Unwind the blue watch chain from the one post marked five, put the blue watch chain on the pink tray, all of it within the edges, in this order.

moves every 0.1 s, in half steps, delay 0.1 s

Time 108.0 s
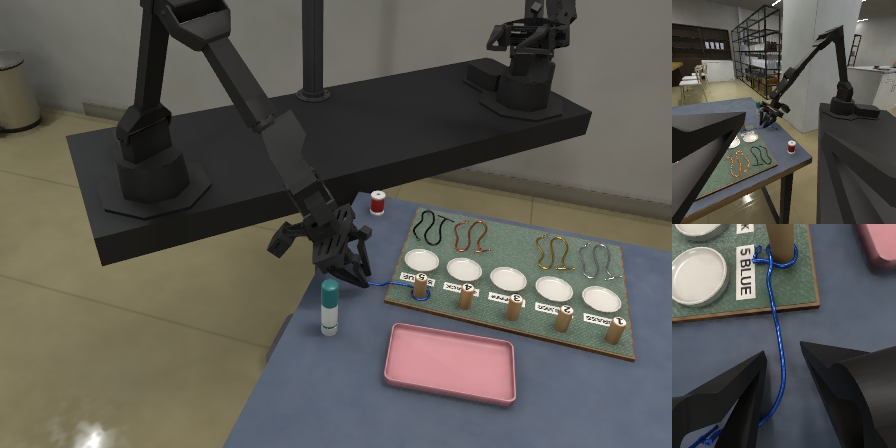C536 R521661433549586488487493401030 L588593522426509433436523573066

R501500503500500500470
hold
hold
hold
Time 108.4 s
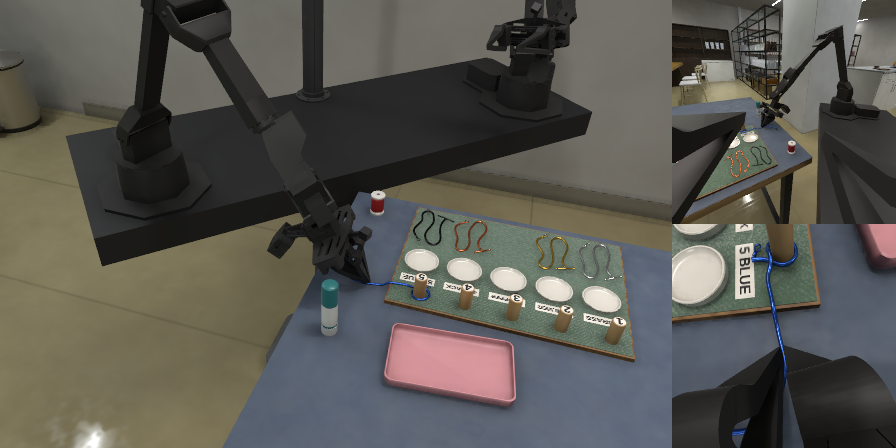C536 R521662433549586488486494401002 L588593522426509433436523573066

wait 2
R505470503
R512438504
R524402511499500497500
R543370514495500493500
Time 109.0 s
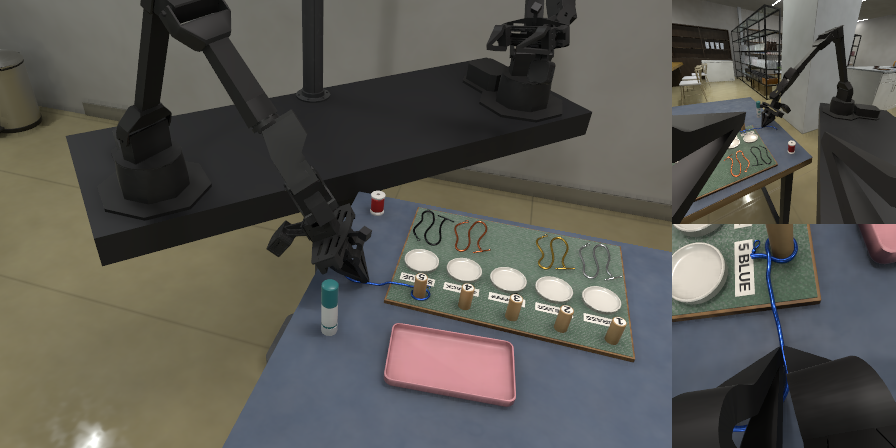C536 R520662434547588489485495401002 L588593522426509433436523573066

R568360521
R589368525491498488500
R608384522491498488500
R620396510
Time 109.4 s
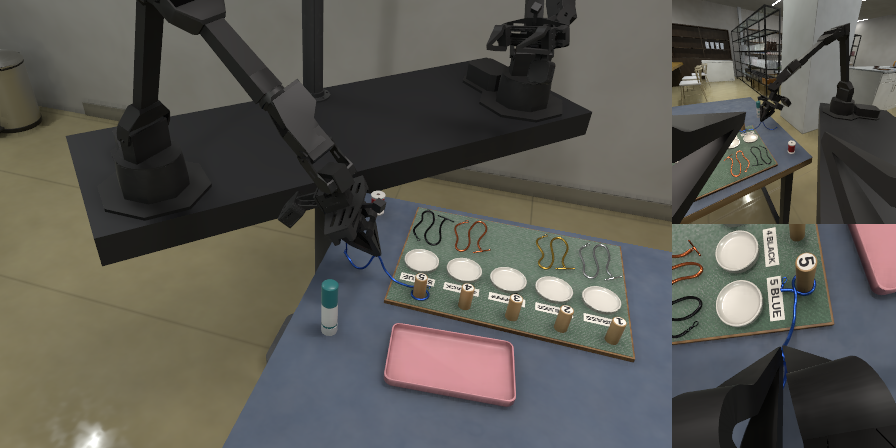C536 R527649437546588489484496401002 L588593522426509433436523573066

R621410486492498489500
R613434463495498493500
R595446433497500494500
R575450411
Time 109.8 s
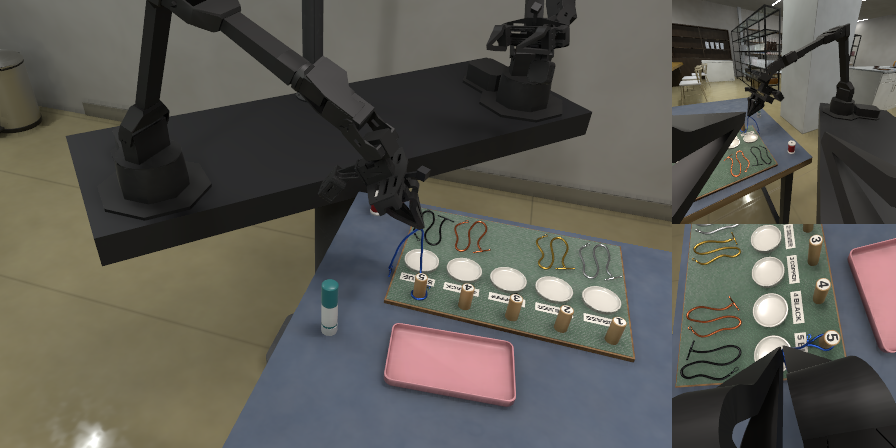C536 R544636437550586486484494401002 L588593522426509433436523573066

R542452393498502495500
R510452385
R473452394499502493500
R442450414
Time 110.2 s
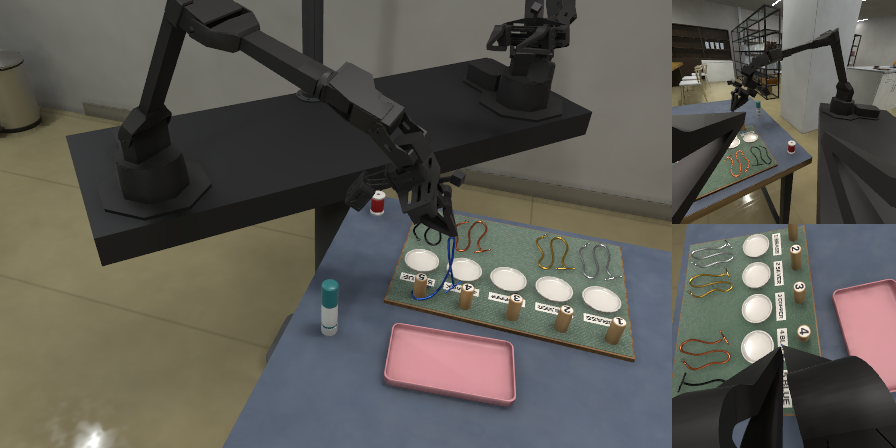C536 R552631423551585486484493401002 L588593522426509433436523573066

R418448446498502492500
R402434484
R408408523495502488500
R424392552
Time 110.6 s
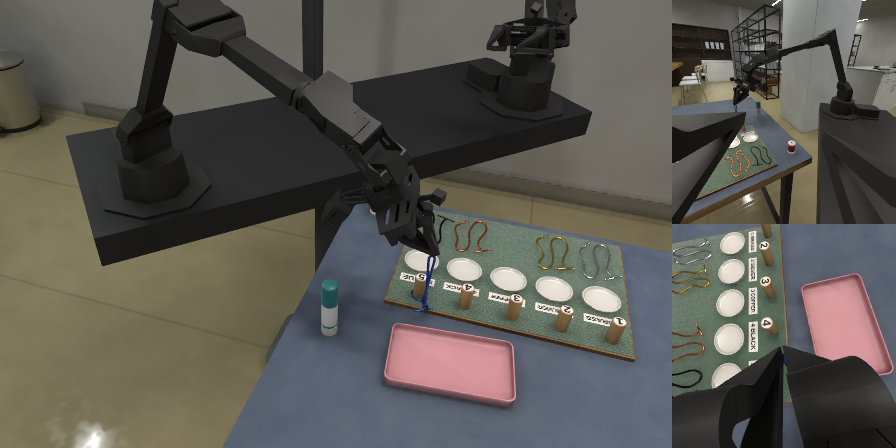C536 R541631413550586488484495401002 L588593522426509433436523573066

R454384573493502487500
R481376581493502487500
R510368574493500487500
R526360562
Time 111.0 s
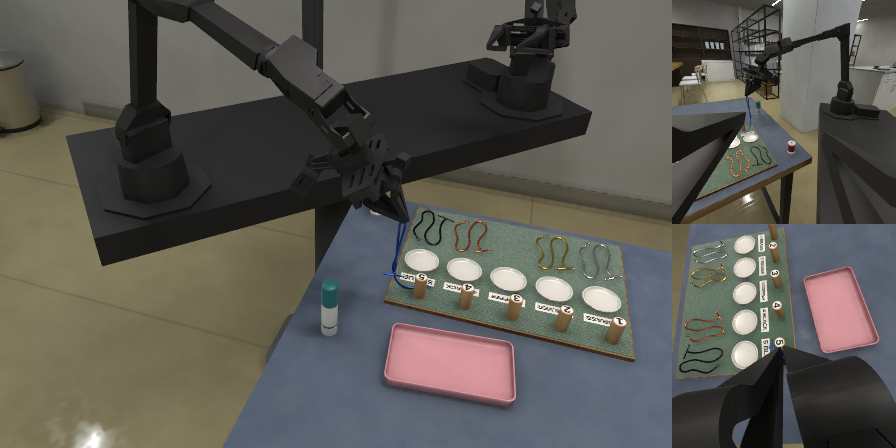C536 R532620422552585486482495402002 L588593522426509433436523573066

R538350539494496490500
R543338521
R537346507493498487500
R529372502
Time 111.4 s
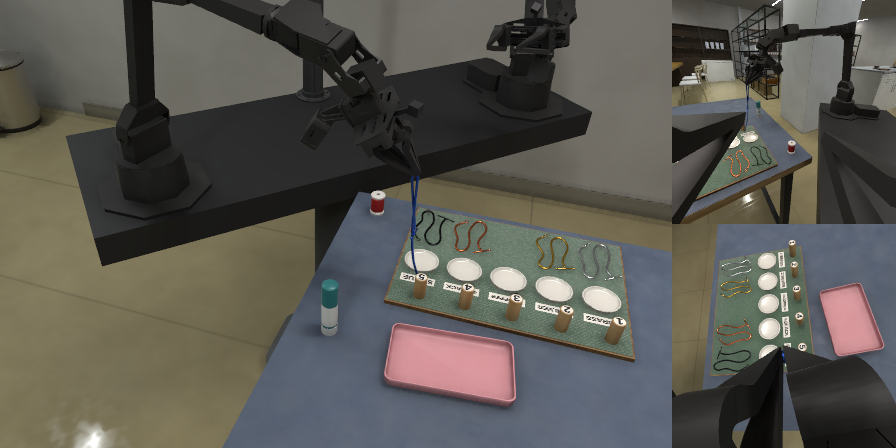C536 R537604429553584487483495402002 L588593522426509433436523573066

R519414499
hold
hold
hold
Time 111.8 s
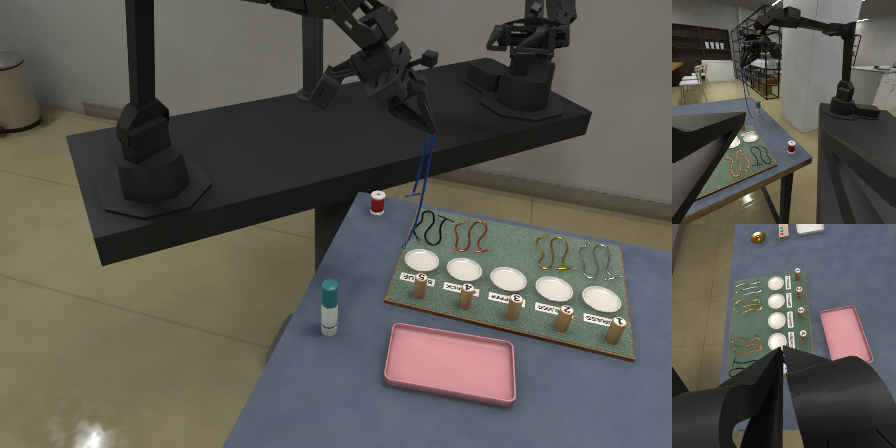C536 R540590429556582485483494402002 L588593522426509433436523573066

hold
hold
hold
hold
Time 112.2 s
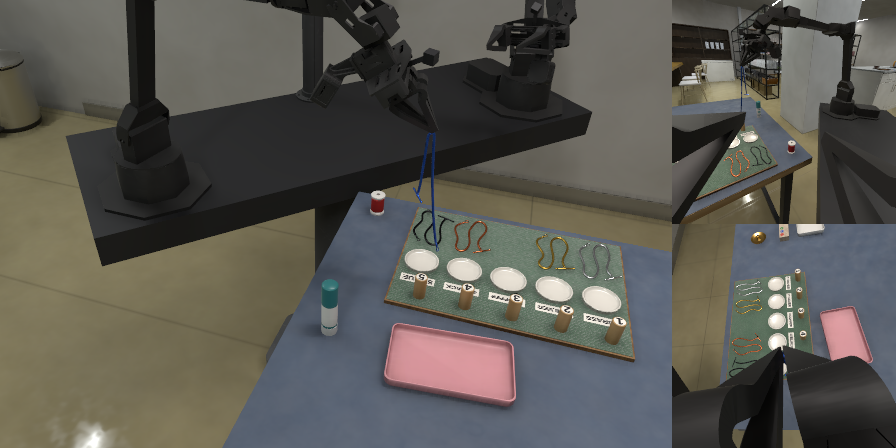C536 R540590429555582486483494402002 L588593522426509433436523573066

hold
hold
hold
hold
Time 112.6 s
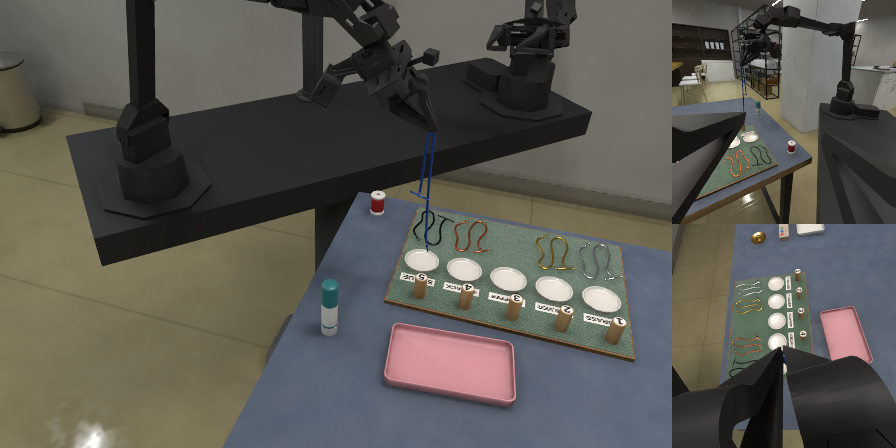C536 R540590429555582486483494402002 L588593522426509433436523573066

hold
R503482486
R501482469497502496500
R497482446497502494500
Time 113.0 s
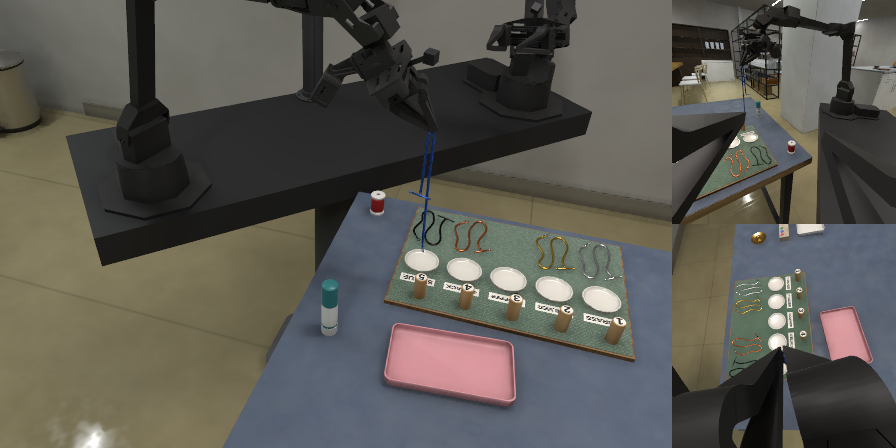C536 R540590429555582486483494402002 L588593522426509433436523573066

R495484425
R493488403498504492500
R492496384
R492504375499506493500
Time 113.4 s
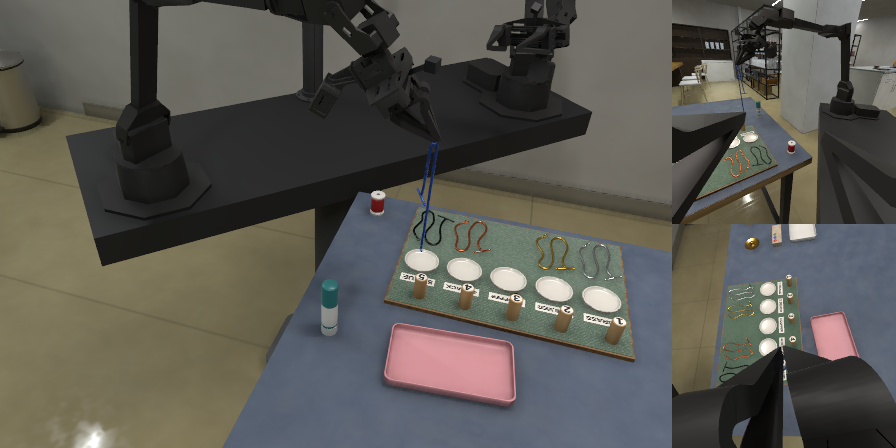C536 R540590420556581484483493402002 L588593522426509433436523573066

R492510375499506493500
R494514392498508492500
R497514412497508494500
R499518434
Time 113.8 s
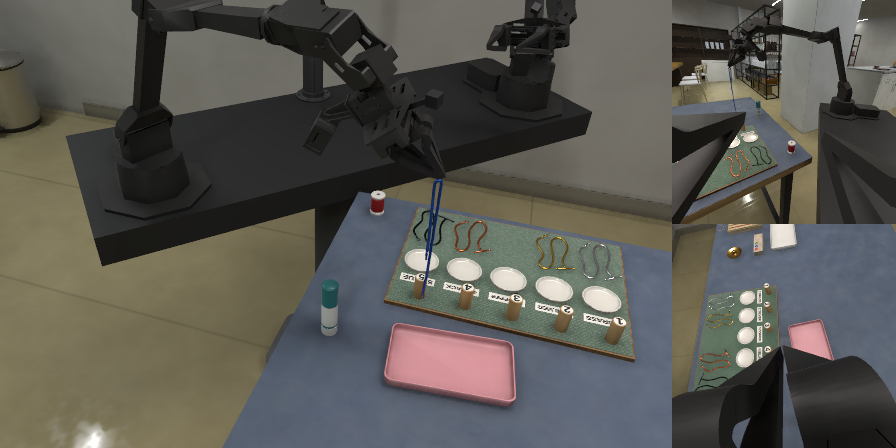C536 R538594401557580483480494402002 L588593522426509433436523573066

R500524450497506494500
R501534469497508496500
R502548483497508496500
R514570491499508502500
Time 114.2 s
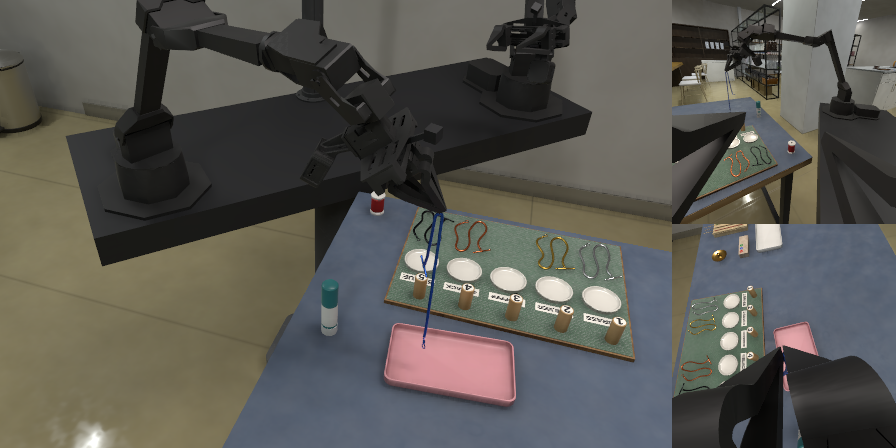C536 R538599393558579480476493403002 L588593522426509433436523573066

R526586494500508504500
R537596495502506505500
R542600493501506507500
R544602494501506507500
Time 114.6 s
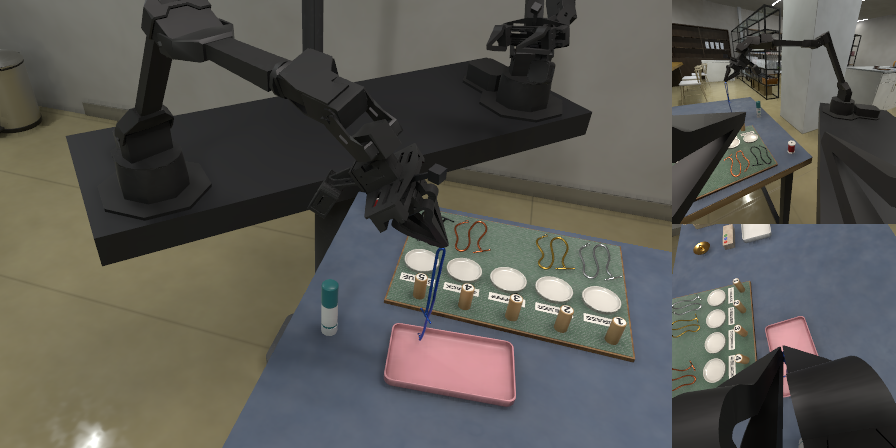C536 R541612391555581478472493404002 L588593522426509433436523573066

R546596491501506507500
R549588490499504506500
R550586488500504504500
R552586487
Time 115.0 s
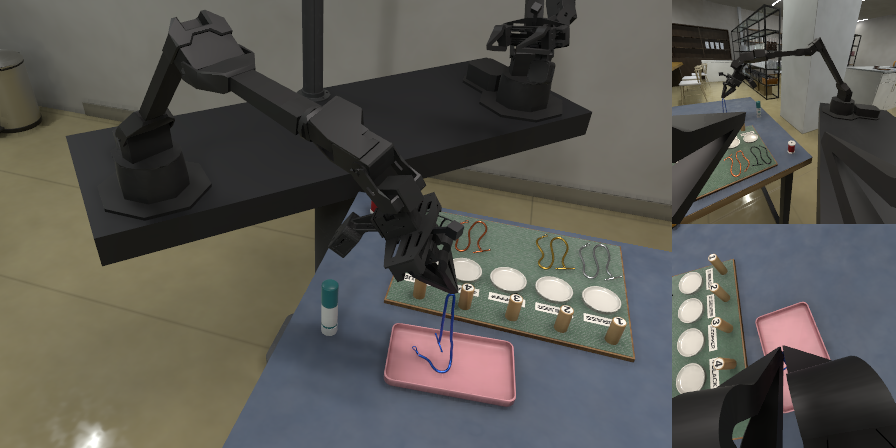C536 R546631390549585479469494405002 L588593522426509433436523573066

R552586487497502501500
R550580488
R544570490
R536550492
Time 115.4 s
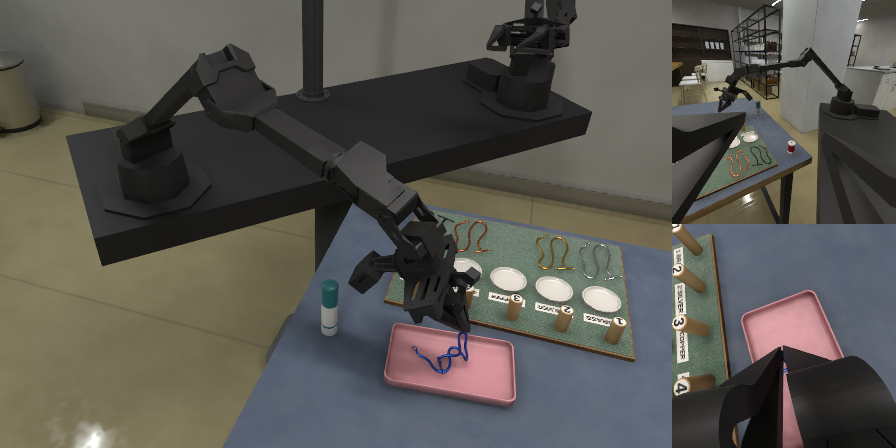C536 R553647389546586479468494405002 L588593522426509433436523573066

R526532494
R519510494
hold
hold
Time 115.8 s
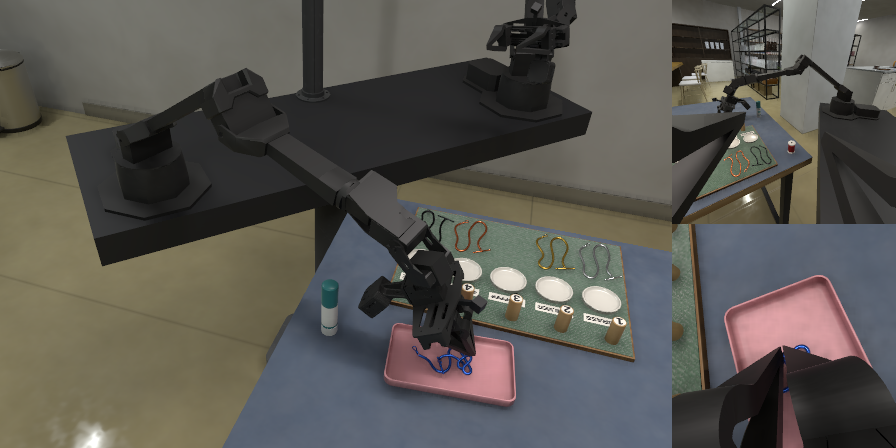C536 R556658389545587479468494405002 L588593522426509433436523573066

hold
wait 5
R512476495496500495519
hold
hold
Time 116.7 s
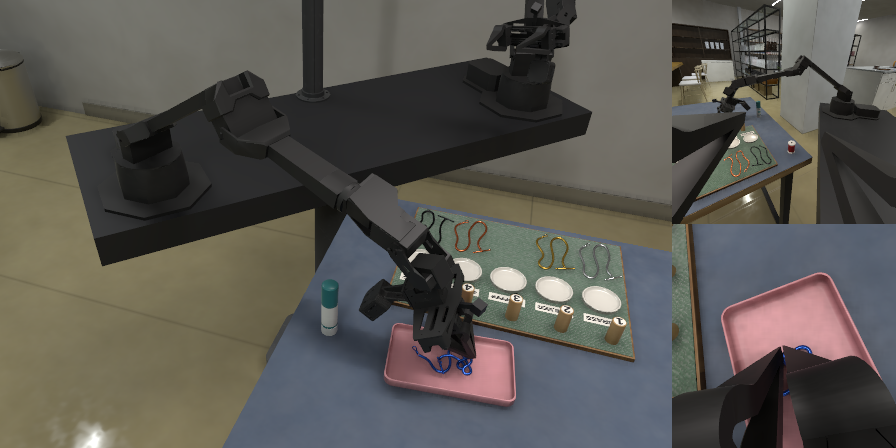C536 R556658389545587479468494405005 L588593522426509433436523573066

hold
R510476494497500494516
R510452494
R509414496496500491500
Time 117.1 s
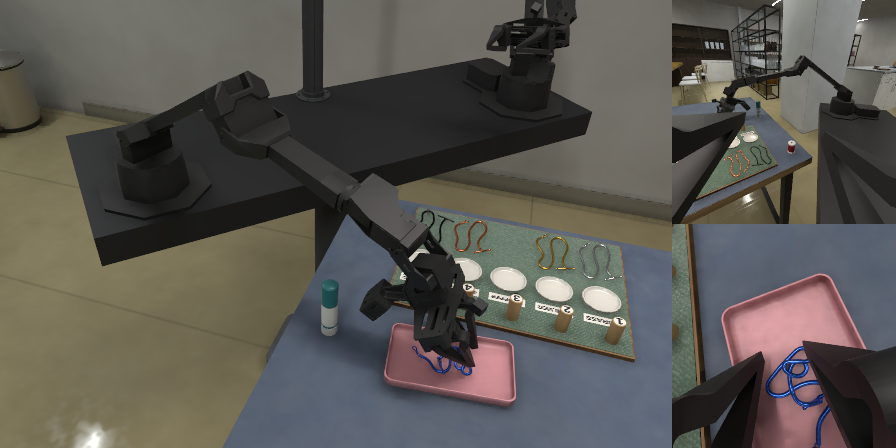C536 R556658389545587479468493405037 L588593522426509433436523573066

R510372494
R514326491493500487529
R518284487489500483500
R517266484486500479500
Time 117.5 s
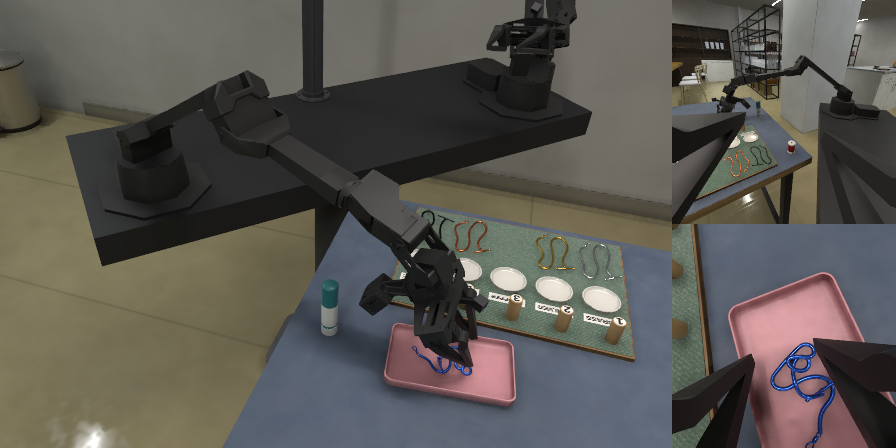C536 R556655390544588481469495405065 L588593522426509433436523573066

R514276487
R508298489489500483500
R505334491
R501388494
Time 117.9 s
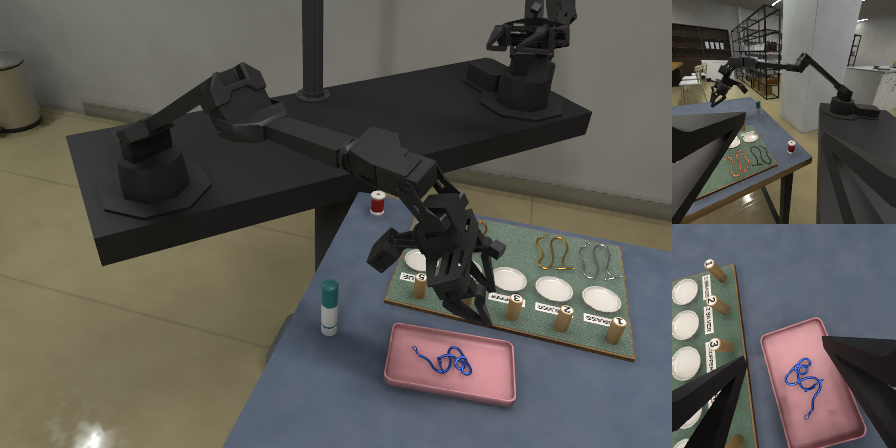C536 R558631389549585479469494405066 L588593522426509433436523573066

R498444495495500493500
R497472496
hold
hold
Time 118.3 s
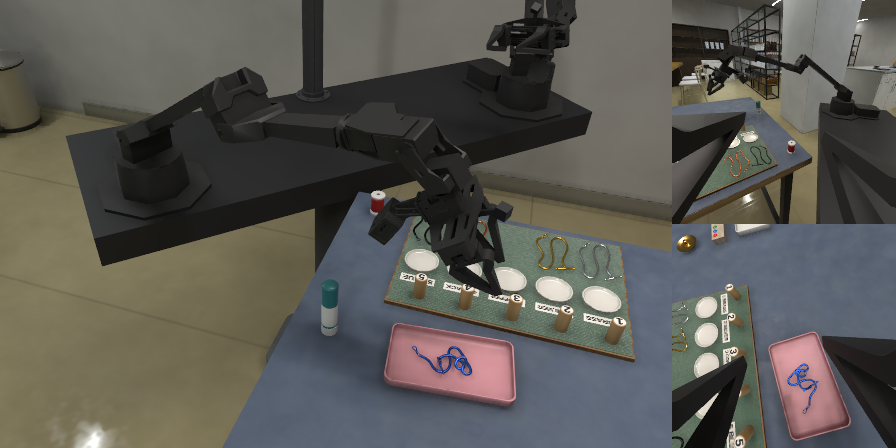C536 R559622388551583478469494405066 L588593522426509433436523573066

hold
hold
hold
hold
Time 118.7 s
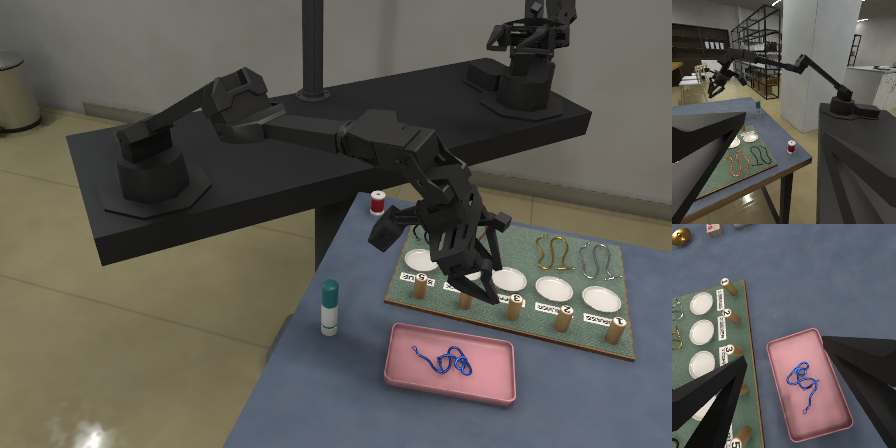C536 R558624388550584478469494405066 L588593522426509433436523573066

hold
hold
hold
hold
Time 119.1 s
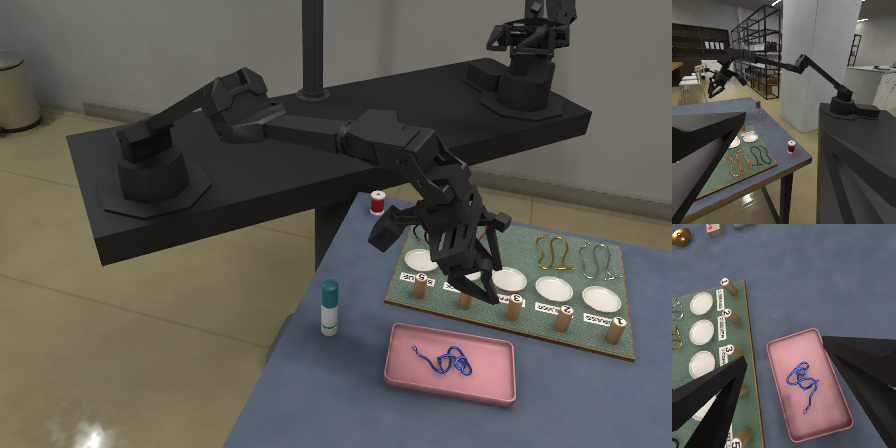C536 R558624388550584478469494405066 L588593522426509433436523573066

hold
hold
hold
hold
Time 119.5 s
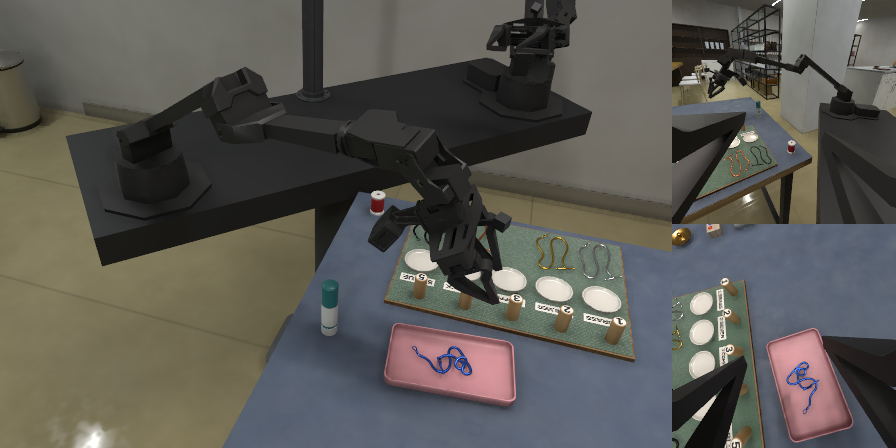C536 R558624388550584478469494405066 L588593522426509433436523573066

done
